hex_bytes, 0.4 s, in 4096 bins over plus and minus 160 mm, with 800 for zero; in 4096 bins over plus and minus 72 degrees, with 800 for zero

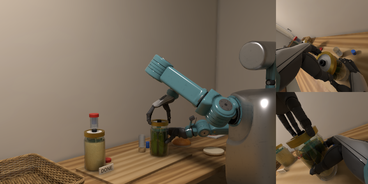R 112 439 1558, -78 34 -52, -56 0 83, 87, tips 15 -5 125, 21 96 125, 4 97 125. L 106 344 1553, -1 100 -1, 98 1 19, 83, tips 15 0 124, 21 -98 125, 4 -98 125. Base. Camera 529, 0 13 99, 100 1 0

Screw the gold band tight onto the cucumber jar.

8008008008008008004028008008008008008008008008007F2803804804807B284AA800800800800800800800800800800800800
